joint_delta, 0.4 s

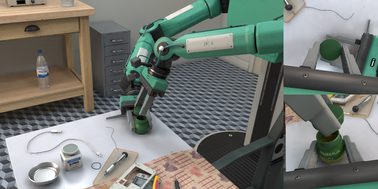R joints 65 16 -84 64 132 -25 109, 735 108 22, 27 89 -36, 96 -29 1, 49. L joints 98 26 -110 84 80 -58 52, 738 107 91, 39 -9 -92, -20 -98 1, 41. Torso joints 530. Camera 1153 827 564, -45 -77 -45, -87 49 2

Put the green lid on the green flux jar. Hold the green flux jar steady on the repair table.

R500500499500500500501490 L499508498516492501511490
